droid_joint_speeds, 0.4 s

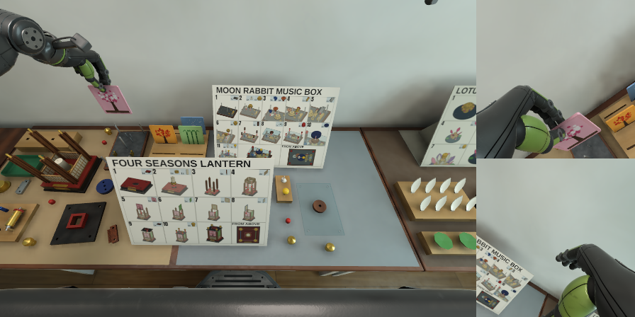R joints 116 49 -74 83 82 -97 33, 530 -290 571, -1 0 -100, 100 0 -1, 96, tips 15 -12 123, 21 106 124, 4 106 125, -13 107 122, -28 104 102. L joints 91 59 -87 76 79 -57 17, 615 399 308, 1 0 -100, -100 5 -1, 0, tips 15 -40 124, 23 -54 125, 6 -54 125, -10 -42 56, -22 -42 51. Torso joints 475. Base. Head 0 55. Camera 96 1 683, 57 0 -82, 0 -100 0

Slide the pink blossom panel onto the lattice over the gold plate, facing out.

[0.00, 0.00, 0.00, 0.00, 0.00, 0.00, 0.00, 0.00, 0.000, 0.000, 0.000, 0.000, 0.000, 0.000, 0.000, 0.000, 0.000, 0.000, 0.000, 0.000, 0.000, 0.000, 0.000, 0.02, 0.52, 0.10, 0.17, 0.25, -0.05, -0.45, 1.00, 0.000, 0.000, 0.000, 0.000, 0.000, 0.000, 0.000, 0.000, 0.000, 0.000, 0.000, 0.000, 0.000, 0.000, 0.000, 0.000, 0.000, 0.000, 0.000, 0.00, 0.00]
